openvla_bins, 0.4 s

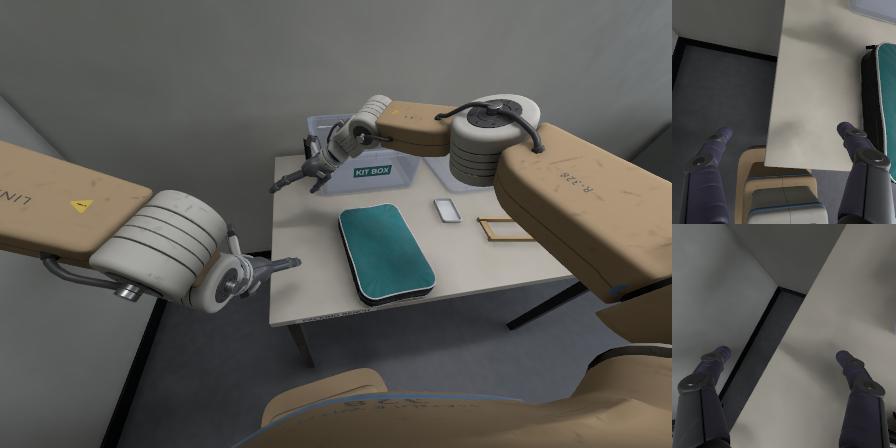R -116 -98 641, -66 39 65, 67 -10 74, 124, tips 0 -71 146, 0 70 147. L -152 108 485, 1 21 98, 94 -34 6, 124, tips 0 71 146, 0 -70 147. Base. Head -15 48. Camera 1321, 0 -67 -74

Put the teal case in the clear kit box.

127 128 128 128 128 128 250 128 128 128 128 128 128 127 128 128 128 128 128 251 128 128 128 128 128 128 121 102 136 128 128
